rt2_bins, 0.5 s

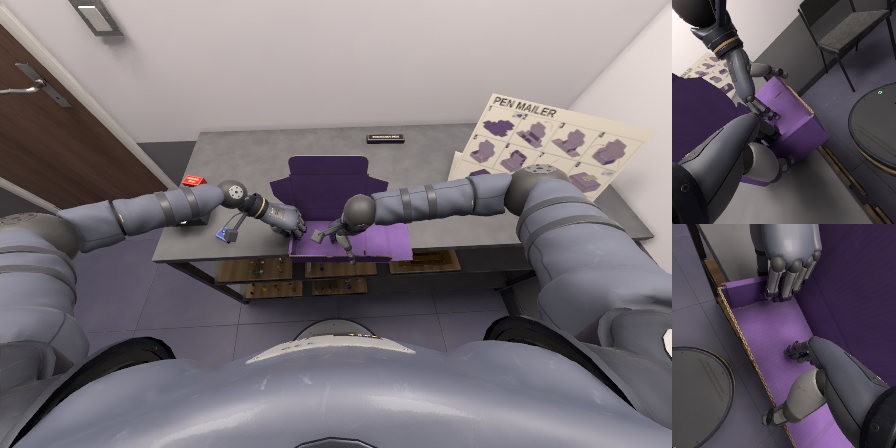R 378 -38 839, -36 -15 -92, 81 44 -39, 95, tips 15 -6 124, 21 103 125, 4 104 125, -12 104 122, -28 102 103. L 431 114 837, -1 -11 -99, 15 98 -11, 3, tips 16 -40 123, 20 -58 124, 4 -57 124, -12 -56 122, -27 -57 109. Base. Head -3 60. Camera 112 -3 1461, 50 -3 -87, -5 -100 0

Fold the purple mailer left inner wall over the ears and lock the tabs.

0 128 128 128 128 128 128 1 128 128 128 128 128 128 128 128 128 128 128 128 128 128 128 128 128 123 143 126 127 255 128 128 128 128 128 128 128 128 128 128 128 128 128 128 128 128 128 128 128 128
